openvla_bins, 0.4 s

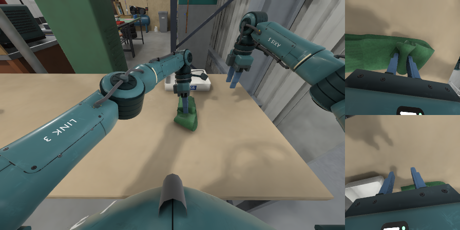R 260 -145 533, -1 73 69, -3 69 -73, 44. L 61 -26 541, 11 92 37, -18 39 -90, 24. Base. Head 0 43. Camera 377, 0 -73 -68

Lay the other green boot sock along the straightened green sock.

128 128 128 128 128 128 103 127 112 119 137 125 123 55 128 128 128 128 128
